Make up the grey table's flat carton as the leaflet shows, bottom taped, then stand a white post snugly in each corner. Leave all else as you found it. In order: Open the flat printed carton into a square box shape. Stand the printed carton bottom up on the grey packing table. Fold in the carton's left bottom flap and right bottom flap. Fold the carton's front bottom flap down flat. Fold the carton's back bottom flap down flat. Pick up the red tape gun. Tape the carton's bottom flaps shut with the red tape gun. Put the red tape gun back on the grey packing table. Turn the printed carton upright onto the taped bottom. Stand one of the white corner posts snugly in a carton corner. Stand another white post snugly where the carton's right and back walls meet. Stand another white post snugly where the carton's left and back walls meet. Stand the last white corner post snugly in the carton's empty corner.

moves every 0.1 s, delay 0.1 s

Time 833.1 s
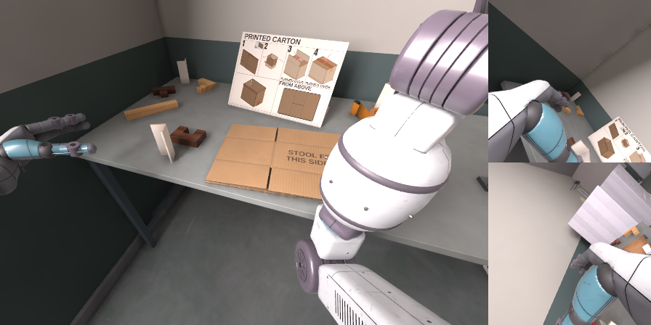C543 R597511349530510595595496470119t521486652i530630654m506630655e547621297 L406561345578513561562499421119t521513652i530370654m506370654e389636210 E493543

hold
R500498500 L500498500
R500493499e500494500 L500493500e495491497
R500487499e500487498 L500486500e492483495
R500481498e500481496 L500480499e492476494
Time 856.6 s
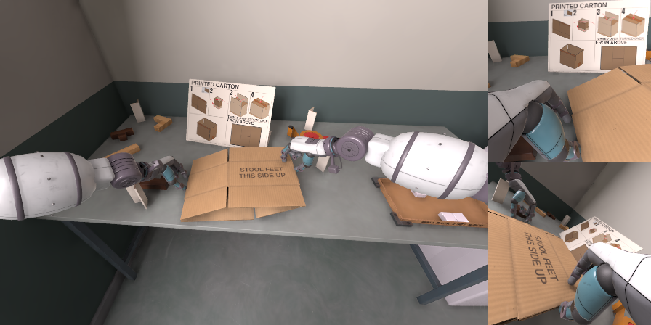C543 R545629393482596523426471561021t521530653i522588655m508554593e652564285 L438645387549587505512499401025t521474653i522412655m509446592e350552275 E493543

R490480499 L514502500500498497500t517499500
R490474499501500503500t512511497e502492501 L519502500t517498500
R491474499501500503500e502491501 L523501501499499497500
R494474499501501503500t511510498 L530501501499499496500
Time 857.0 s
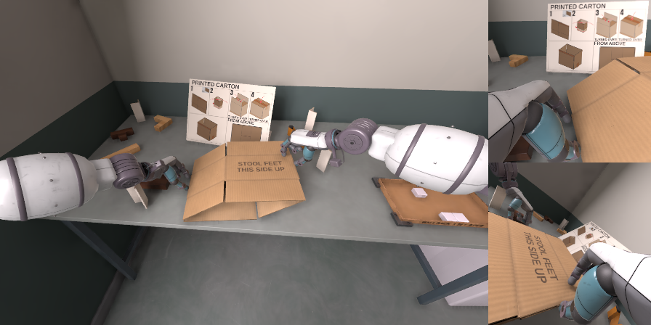C543 R544620393480595525427469561020t522531653i522588655m508554593e653561285 L441645387550587505512499401024t521474653i522412655m509446592e350553275 E493543

R496473499501501503500t511508499 L537500502500498495500
R496476499501500504500t511506499 L541500501500498495500t517498499i500500499e512519511
R494480499501500503500t510503500 L543499501500498495500e514517513
R490486499501501503500t509500501 L541499502500499495500t516498499
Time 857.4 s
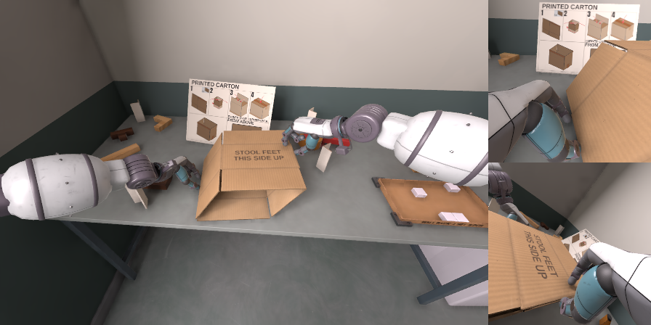C543 R543607393477594527428466560015t525536652i522589655m508554593e654558283 L453645387554584505512498401023t524473653i522412654m509446592e353557279 E493543

R486491500t507498501 L534499502500498496500t512498500i500500501
R480498500t505498501 Lt507499500
R475501499t502498500i500497500 L505497501
R476502499t501497500 L492492501t504500500
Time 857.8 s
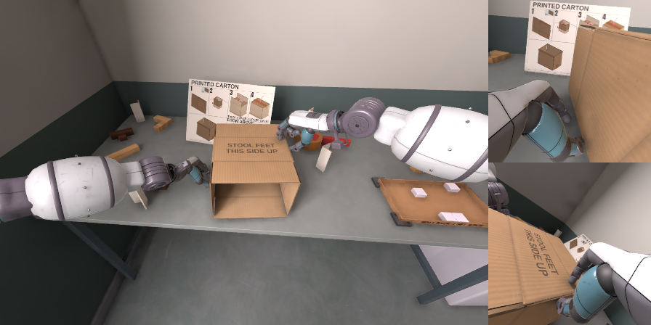C543 R537603393475593528429463560019t528533653i522590655m508554593e653558285 L463645387557582506513498401022t531471653i522411655m509446592e357562282 E493543

R481503500t499497500 L485485500t502501501
R488503500499500499500t498497500i500496499 L483470500t500501501e488474493
R492502500t496498501i500498500 L486458500t491501500
R494501500t496498501 L489448501t489500500
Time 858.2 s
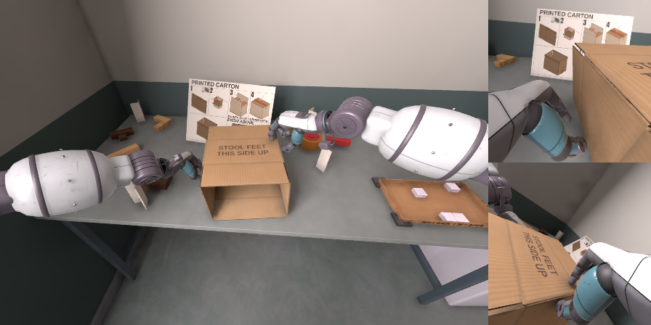C543 R530603392476593527429464560022t527529653i522588655m508554593e650560289 L458636387557582507514498401023t533472654i522412655m509446592e354557280 E493543

R494502500499500499500t496499500 L489447500t491500499e489465491
R493502500499500498500t497500500 L487447500t495500500e490466490
R491502500 L484449500e490467488
R487503500499500498500t499500500 L479453500t499500500
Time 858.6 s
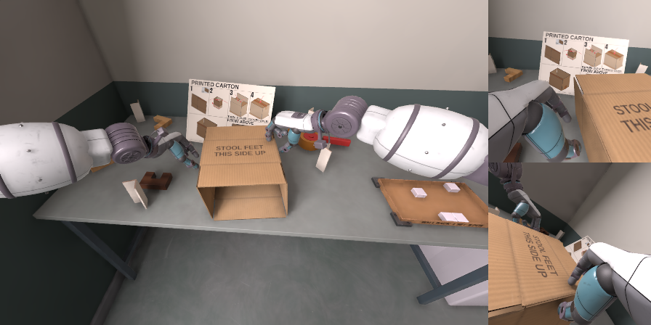C543 R527603392477594526428465560023t522528654i522588655m508554593e648561291 L453614387557582507514498401023t522472653i522412655m509446592e349543276 E493543

R482504500498500498500 L475455500
R477506500497501497500i500499499 L474464500
R473507501497501496500e482504521 L475473500
R469510501497500495500 L479484500e494491489
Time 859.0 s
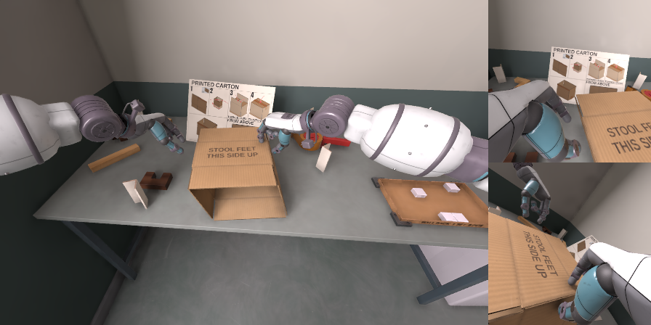C543 R519605392480595524428469562023t522528654i522588655m508554593e643563296 L443597387557582506514498401023t522472653i522412655m509446592e345534269 E493543

R467513501497500495500 L483491500e496493492
R468515501497500496500i500501500 L488496501
R471517500497500496500 L492498501
R473519500497500496500i500501501 L496500500
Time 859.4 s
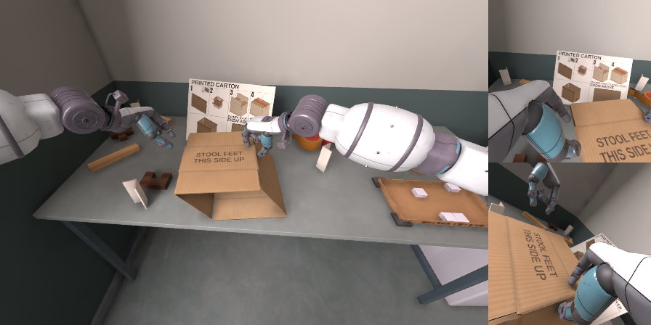C543 R507610392486597520426476563023t521528654i522587654m508554593e634565306 L436593387557582506514498401023t522472653i522412655m509446592e342531264 E493543

R475518500497500496500i499501501 L497500500
R484511500
R494506500
hold
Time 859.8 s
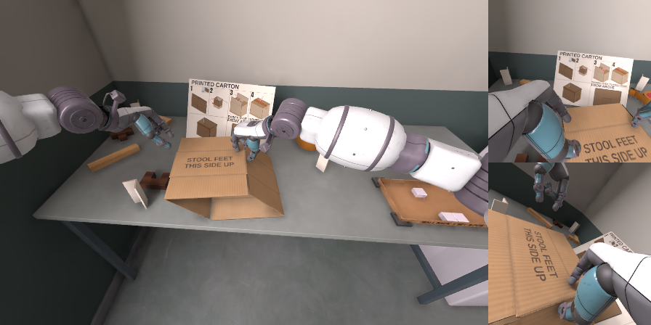C543 R498614392489598517425481563023t521527654i522588655m508554593e625569312 L435593387557582506514498401023t522472653i522412655m509446592e342531264 E493543

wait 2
Rt500501499
Ri499501500
L499501502
hold
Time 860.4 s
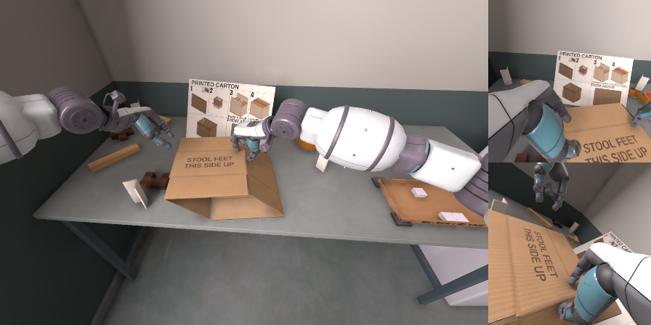C543 R498614392489598517425480563023t521528653i522588655m508554593e625569312 L435593387557582506514498401023t522472653i522412655m509446592e342531264 E493543

Rt501500500i500502500
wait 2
Rt501502500i500498500m500500499
Rt501506499i501494499m500500497
Rt501511498i501489498m500499496
Rt501512498i501488498m500500496
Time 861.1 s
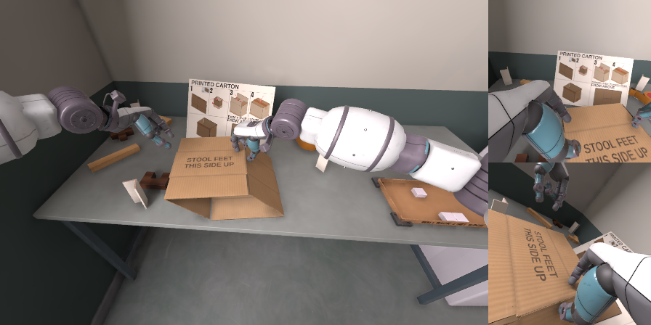C543 R498614392489598517425481563022t521528653i522588654m509554591e625569312 L435593387557582506514498401023t522472653i522412655m509446592e342531264 E493543

Ri501489498m500500496
Rt503507499i501493499m500500496
Rt503503500i501496500m500500496
Rt502501500i500498500m500500496
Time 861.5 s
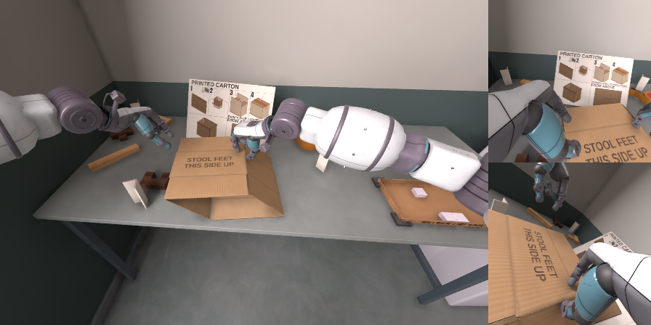C543 R498614392489598517425481563016t519533652i523584654m509554586e625569312 L435593387557582506514498401023t522472653i522412655m509446592e342531264 E493543

Rt502500500i500499500m500500496
Rt503499500i500501500m500501499
Rt503498501m500500502
Rt502498501i499502501m500500504
Rt502498501i500502501m500500504
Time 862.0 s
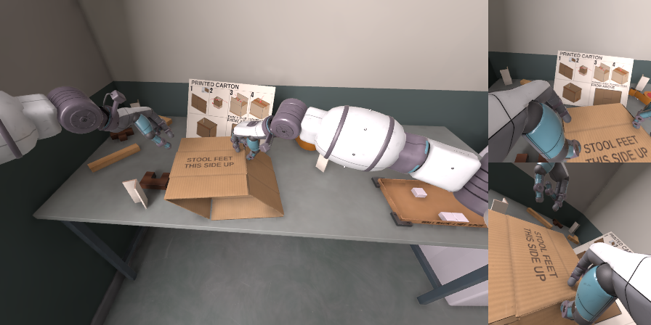C543 R498614392489598517425481563017t519532652i523584654m509555583e625569312 L435593387557582506514498401023t522472653i522412655m509446592e342531264 E493543

Rm500500503
Rt501499500m500500503
Rt501499500m500500503
Ri499503500
Rt501499500m500500502
hold
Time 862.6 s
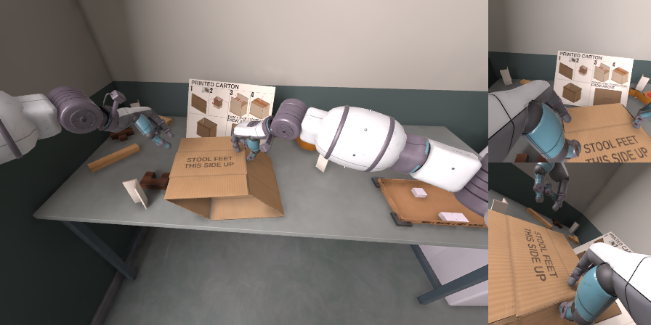C543 R498614392489598517425480563020t520529653i523585654m509554590e625569312 L435593387557582506514498401023t522472653i522412655m509446592e342531264 E493543

R502505500
R512497500500500501500 L501501501
R523489500502500503500 L503501501
R532481501503500504500t500499501i500501501m500500503e527486481 L506501500
R534480499503500504500i500501501 L509502499
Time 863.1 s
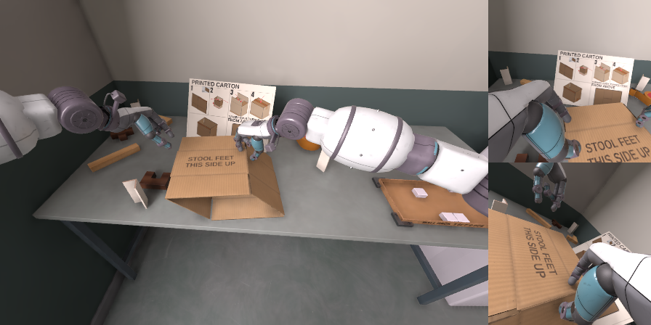C543 R503612392487597519425478563022t521529653i522587654m509554590e630568309 L436593387557582506514498401023t522472653i522412655m509446592e343531264 E493543

R534482500503500504500t500499500 L511504499
R533487500503500504500 L513506500
R533489501503500504500 L514508501
R532491500503500504500 L513509501
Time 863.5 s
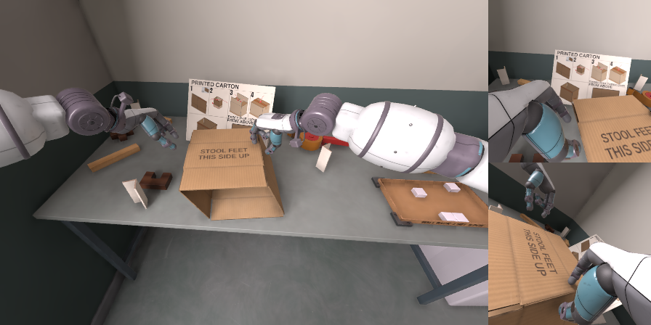C543 R516605392482596523427471562023t521528653i522589655m509554593e640563300 L440594387557582506514498401023t522472653i522412655m509446592e343532266 E493543

R531493500502500504500 L512508500
R529494500502500503500 L511508500
R526493500e515488483 L510510500e504501507
R525492500501500501500 L509511500
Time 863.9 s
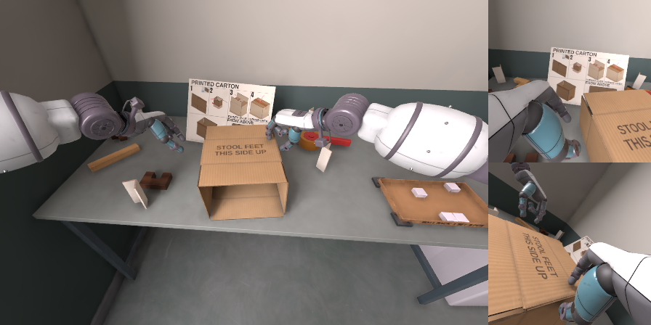C543 R531601392477593527429464560024t521528653i522589655m509554593e650559288 L445598387557582506514498401023t522472653i522412655m509446592e346533270 E493543

R528493501 L508509500
R531498501 L507508500
R536498501 L506506501
R538499501 L506505500
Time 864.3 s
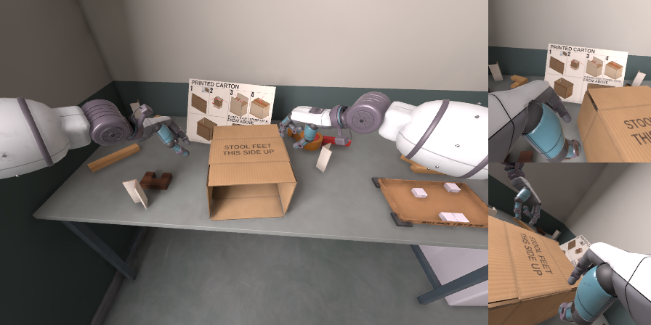C543 R541599393476593528429463560024t521528653i522589655m509554593e655556283 L448602387557582506514498401023t522472653i522412655m509446592e347534272 E493543

R525499500 L504504500
R509500500
hold
L499501500
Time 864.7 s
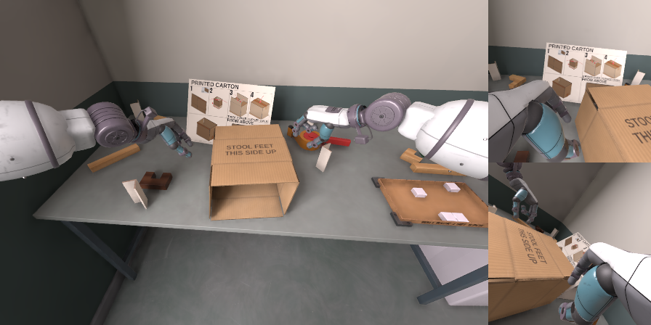C543 R551598393476593528429463560024t521528653i522589655m509554593e658553278 L450603387557582506514498401023t522472653i522412655m509446592e347535273 E493543

hold
hold
L501499499
L501499499
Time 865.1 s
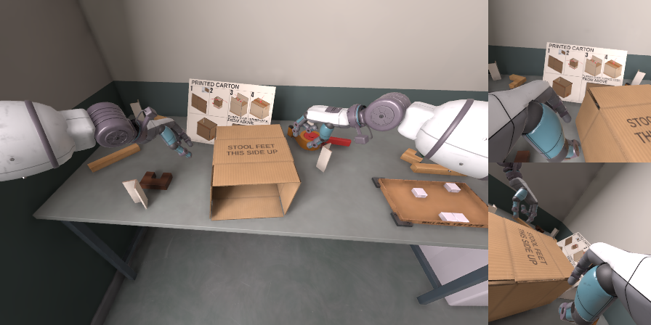C543 R551598393476593528429464560024t521528653i522589655m509554593e658553278 L450603387557582506514498401023t522472653i522412655m509446592e347535273 E493543

L501500499
hold
hold
hold
R502503498498504505500t500498500i499502499 L502501498503501501500t500502500i500498500
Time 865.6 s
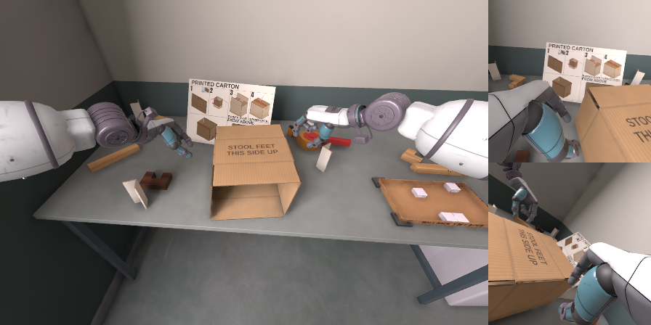C543 R551598393476593528429464560024t521528653i522589655m509554593e658553278 L450603387557582506514498401023t522472653i522412655m509446592e347536273 E493543

R504505496495509510500t500494500i499505499 L505502496506501501500t500505500i499495500
R505506495494512513500t500493500i499507500 L506502494508501501500t500507500i499493500
R504505495495512513500 L507501494508501500500
R504506495495512512500 L506502494508501500500
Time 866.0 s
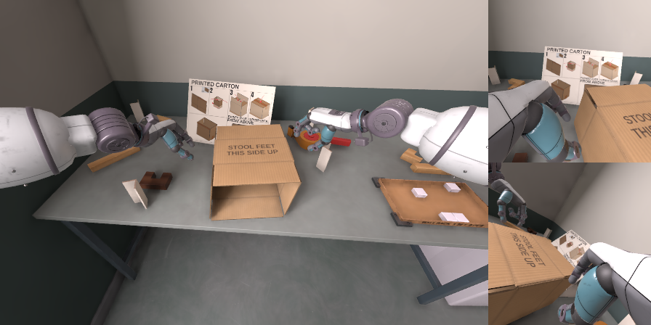C543 R552600392468591526440460570031t521523653i522593654m509554593e660554274 L452603386556582511513505401029t521476653i522407655m509446592e346538271 E493543

R505506495495512512500 L507502495508501500500e497513494
R504507495494512513500 L506502495508501500500e497514493
R505506495495512513500 L507502494508501500500e497515493
R505506495495512513500 L506502495509501500500
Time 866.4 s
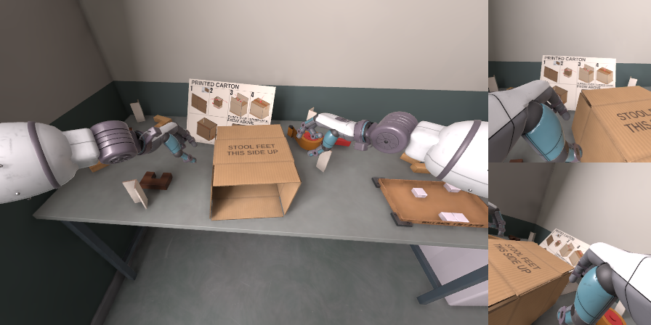C543 R553602389457586525461457581034t521521653i521596655m509554593e662555269 L455604384556581520511516402034t521479653i521404655m509446592e345544269 E493543

R504507495494512512500 L506503495508501501500
R503507496495512512500 L506504495508501501500
R501510496495512511500 L507506495507501500500
R497516496496509509500e499517493 L507513496506501500500
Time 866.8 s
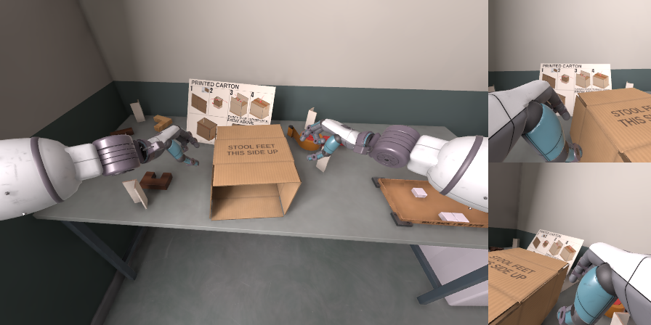C543 R555604388446580527484459590034t521521653i521596655m509554593e664558264 L457605382555579529510528404034t521479653i521404655m509446592e344551266 E493543

R493521497497507507500e496521497 L507519498505501500500
R488528498498504505500 L507528499
R483534499499502502500 L507533500501500499500
R481532500500501501500 L508532500e508523503
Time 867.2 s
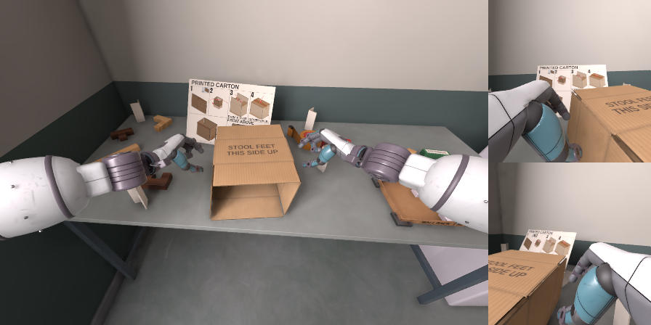C543 R552613386441575529497462593034t521521653i521596655m509554593e662567262 L460612381555577533508534406034t521479653i521404655m509446592e346560265 E493543

R481528499 L509528500
R483518498 L512518500
R484511498 L513510500
R485505499 L514505501
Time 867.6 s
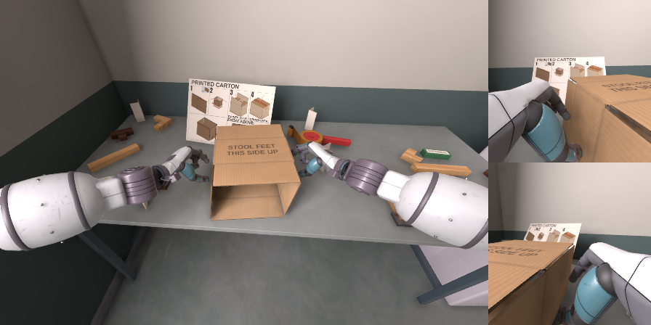C543 R544624385440575529499462593034t521520653i521596655m509554593e657580264 L464623381556576533509534407034t521479653i521404655m509446592e349569266 E493543

R485504499 L514504501
R490502499 L511503500t502501500
Rt502499500i501496499 L508503500t507501500
R493502499i501495499 Lt508501501
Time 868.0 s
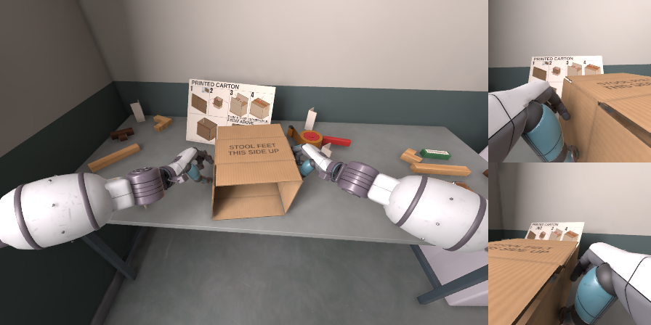C543 R540625386441575531500462593035t519521653i521600655m509554593e654584265 L467624382555576533509535407034t515479653i521404655m509446592e351571269 E493543

Ri501494500 Lt510501501
R493500499499498500500t503503500i501495500m500500499 L507502500t511501501i500500499
R493493498495497500500t503509500i502490500m500500497 L509495500496498498500t512501501
R493485498490497500500t504516498i503484498m500499496 L511486500491495497500t513501501
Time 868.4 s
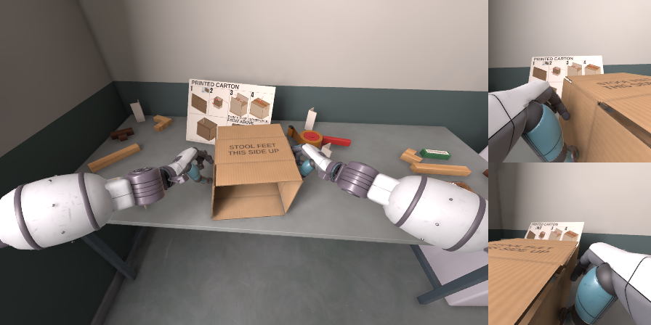C543 R540625386442575531500462593036t518521653i521600654m509554593e654584265 L467624382555577533509535407034t515479652i521404655m509446592e351571269 E493543

R495477498485497499500t506517498i503482498m500500496 L511477500486496497500t514501501e503466521
R495474498482497499500t507511499m500500496 L510473498482499498500t514501501
R494473498481497500500t507502500i501491499m500500496 L509472498480500498500t514501501
R494475498481498500500t507496501i500498500m500500496 L509475497480500498500t514501501i501501501
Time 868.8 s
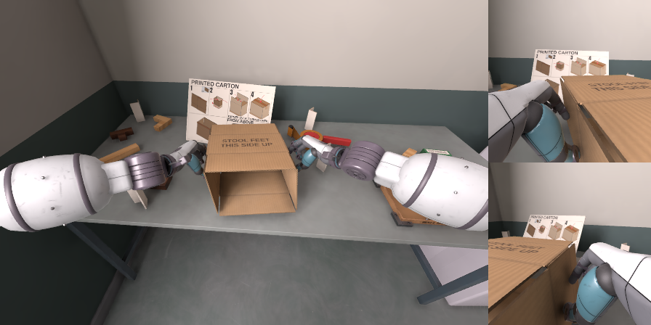C543 R541618385443581515498480598019t514532651i522590654m509554588e656571272 L468617381555580523515518403034t519480653i521404654m509446592e351558274 E493543

R494477498480498500500t508495502i500501501m500500496 L508478498480500498500
R494479498480498500500t509494502i500503501m500500496 L508479498480500498500e510463518
R494482499480498500500t509493502i499504501m500501498 L508481498480500498500t513501500e511468517
R495484499481499500500t509493502i499505501m500501501 L508483498481499498500e512476516
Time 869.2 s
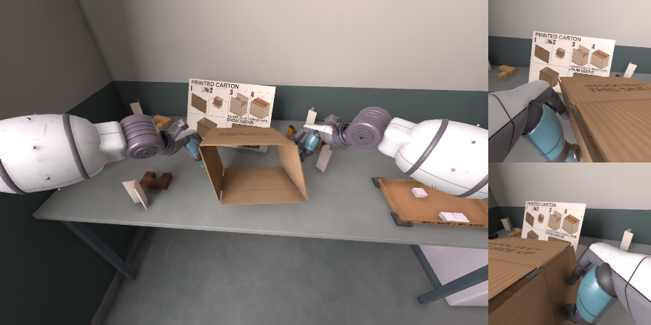C543 R541608384444582492496508600021t512530651i522588654m509554583e654564280 L469608379557582501516490402034t521480654i521404655m509446592e353542281 E493543

R494487498481499500500m500500504 L507487498481499498500e513483516
R495489498480499499500t510496502i500504500m500500504 L507489498480499498500
R495492499480499499500t511497501m500500504 L507491498480499498500
R496493500480500499500m500500503 L507492498480499498500i500501500
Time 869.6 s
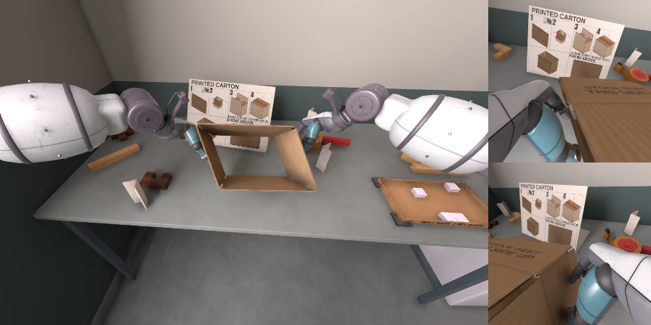C543 R541603383446578469494534594030t511524652i522592655m509554585e649563289 L470603378559578479516463408034t522480653i522404655m509446592e357535287 E493543

R497495499480500499500m500500503 L506495498481499498500
R497497499481500498500 L505498497481499499500t509502500e516498517
R498499499481500498500t512499501i499502500m500500505e482497522 L504500497480499499500e517499517
R499502499480500498500t512499501 L504502497480499499500t505502500e517502516
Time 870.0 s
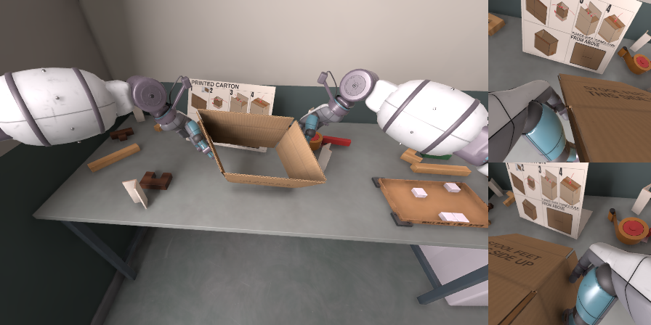C543 R541600382448567448494558581033t513521652i522594655m509554589e642563298 L471600376561568459515440422033t526479653i522405655m509446592e363535292 E493543

R500504500481500497500t511500501 L504505498481499498500t503502501i500499500e517505516
R499509499481500497500i500501500 L503508498481499498500t501501501
R500511499481500498500 L502511497480499499500t500501501
R500512499481500498500 L503511497481499499500t499500500
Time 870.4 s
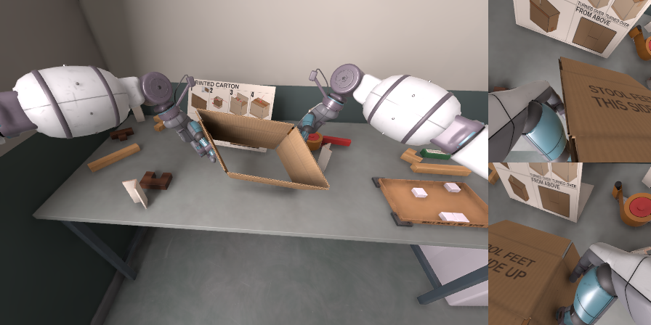C543 R541602381450552431496578562035t524520653i521596654m509554593e634563306 L472602374564552443513420441036t527481654i522404655m509446592e369537299 E493543

R501515498481499498500t497500500 L503514497482499498500t499499500
R500516498482499498500t495500500 L503515497483499498500t500499499
R500516499488499499500 L502515498488500499500t501498499
R500514499494499499500i500504501 L502513499494500500500
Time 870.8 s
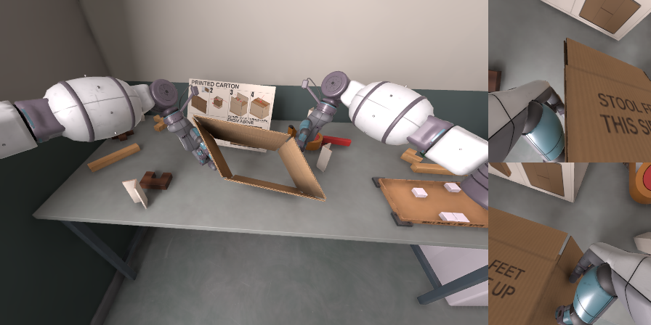C543 R542606380451534420498592540033t524520653i522594654m509554593e626566312 L473607372566534433511407464036t522481654i522404655m509446592e376543304 E493543

R500509498t499500500 L502508499
hold
Ri499508501
L502500500499500501500t504499501
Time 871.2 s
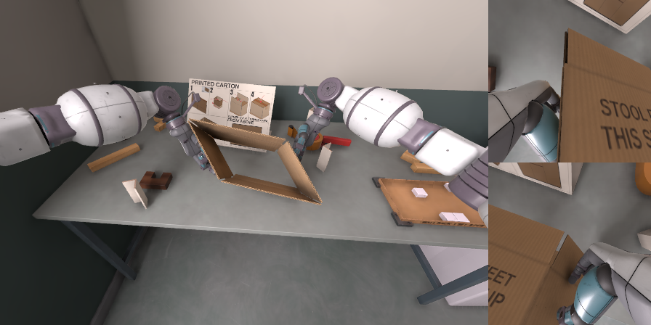C543 R542610380452530418499594535032t522520653i522592655m509554593e623568314 L473610372566530431511406469035t520480653i522404655m509446592e378546305 E493543

Ri499509500
Ri499509500 Lt505499501
Ri499510500
R505501500 L497499499501500500500e497495498
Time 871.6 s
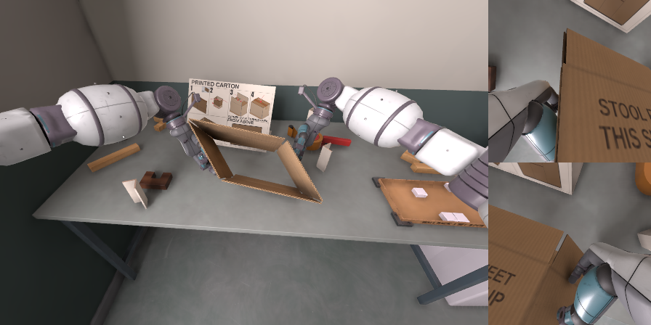C543 R542610379452530418499594535033t522520653i522593654m509554593e623568314 L473610372566530431511405469034t520480653i522404655m509446592e379546305 E493543

R513502501500499501500i499510500 L489498498502501498500e491496493
R519500502502499502500 L482496498503501498500t504500500
R519498502503500502500 L480495497504501498500t502501500
R515492502507500502500i501500500 L484491497507501498500t501502500
